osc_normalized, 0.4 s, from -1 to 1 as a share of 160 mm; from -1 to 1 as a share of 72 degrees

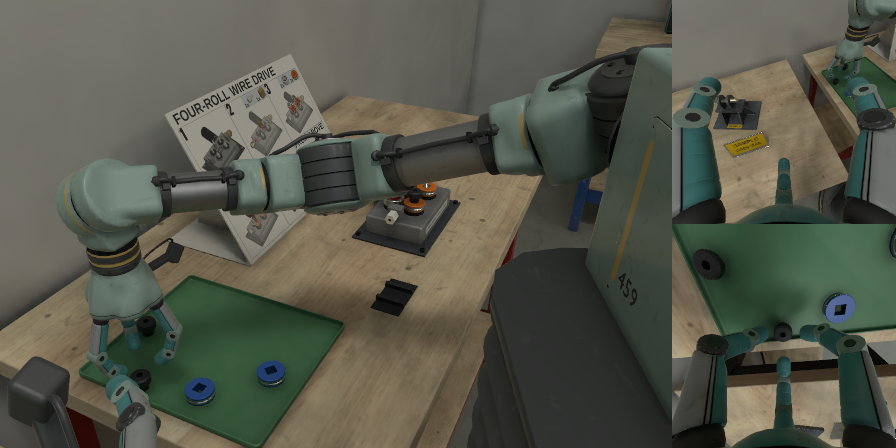R 610 -237 62, -1 1 -100, -51 86 1, 42, tips 0 -29 146, 25 14 147, -25 14 146. L 503 146 305, 69 -54 -47, -42 -84 35, 142, tips 0 82 147, 71 -41 147, -71 -41 147. Base. Camera 319 345 624, 4 -86 -51, -100 -5 0

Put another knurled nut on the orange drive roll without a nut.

[0.007, 0.004, -0.075, -0.006, -0.006, 0.001, 0.41, 0.000, 0.000, 0.000, 0.000, 0.000, 0.000, 0.000, 0.000, 0.000, 0.000, 0.000, 0.000, 0.000, 0.000, 0.000, -1.00, 0.000, 0.000, 0.000, 0.000, 0.000, 0.000, 0.000, 0.000, 0.000, 0.000, 0.000, 0.000]
